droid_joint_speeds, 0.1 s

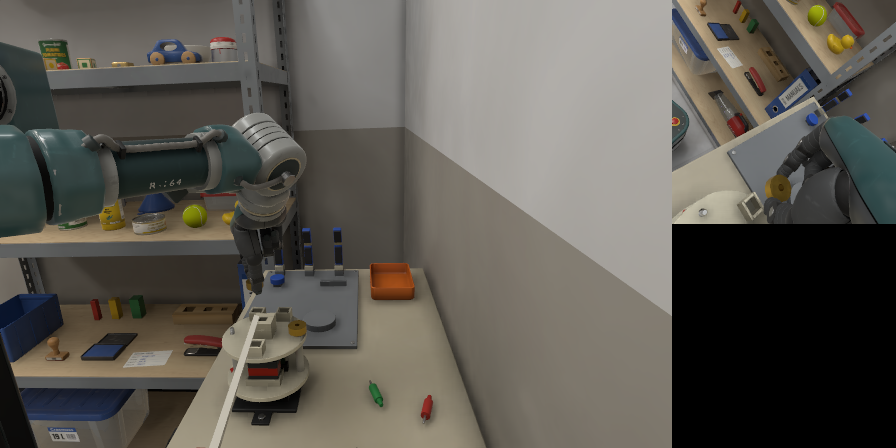R joints 52 72 -59 108 111 -71 -70, 420 -231 143, 2 0 -100, -10 100 0, 10, tips 15 30 124, 15 64 125, 7 45 63, -10 43 56, -22 42 51. Torso joints 813. Base. Camera 389 -793 397, 26 92 -30, 96 -29 -4

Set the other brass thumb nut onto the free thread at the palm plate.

[-0.29, 0.45, -0.02, 0.14, 0.16, 0.23, -0.36, 1.00, 0.001, -0.011, 0.005, 0.000, 0.011, 0.005, 0.000, 0.000, 0.000, 0.000, 0.000, 0.000, 0.000, 0.000, 0.000, -0.001, 0.000, 0.000, 0.00]
